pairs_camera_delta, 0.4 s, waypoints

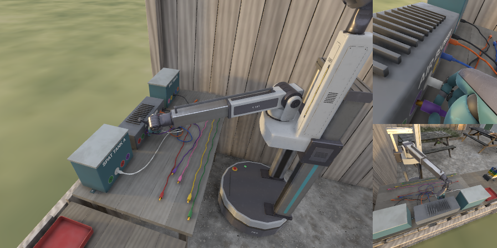R -239 67 1303, -41 70 59, 30 -50 81, 0, tips 17 36 103, 20 61 104, 7 32 70, -7 29 63, -17 31 56. Base. Camera 902, 2 -78 -62

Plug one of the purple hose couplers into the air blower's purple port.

position x=-3 y=+0 z=-1 rotation rx=+0.1 ry=+0.0 rz=+0.1 grip=+1 thumb thumb_x=+4 thumb_y=+16 thumb_z=-11 index index_x=+3 index_y=-19 index_z=-14 middle middle_x=+0 middle_y=+0 middle_z=-1 ring ring_x=-1 ring_y=-1 ring_z=-1 little little_x=+0 little_y=+0 little_z=+1 | base forward=+0 left=+0 turn_left=+0.0
